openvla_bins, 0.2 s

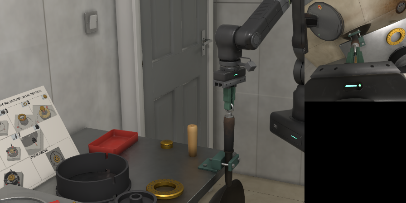R 250 13 1567, 4 96 29, -73 22 -65, 7. Base. Camera 688, -3 -96 -28

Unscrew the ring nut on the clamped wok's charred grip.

128 128 128 125 47 104 0 128 128 128
